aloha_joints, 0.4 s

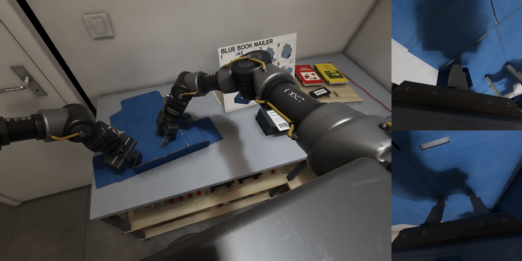R joints 78 14 -112 64 -40 17 54, 595 -52 18, -2 47 -88, -100 -5 0, 59. L joints 86 16 -120 91 -44 0 24, 515 70 31, 1 -28 -96, 64 -73 22, 0. Torso joints 781. Base. Camera 116 -28 668, 56 -23 -80, -37 -93 0
[1.502, 0.273, -2.087, 1.580, -0.764, -0.008, 0.426, 0.00, 1.363, 0.238, -1.950, 1.125, -0.705, 0.302, 0.939, 0.54, 0.781, 0.000, 0.000, 0.000]

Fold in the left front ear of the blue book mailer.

[1.566, 0.145, -2.187, 1.517, -0.724, 0.070, 0.090, 0.00, 1.346, 0.227, -1.960, 1.103, -0.700, 0.302, 0.930, 0.55, 0.780, 0.000, 0.000, 0.000]
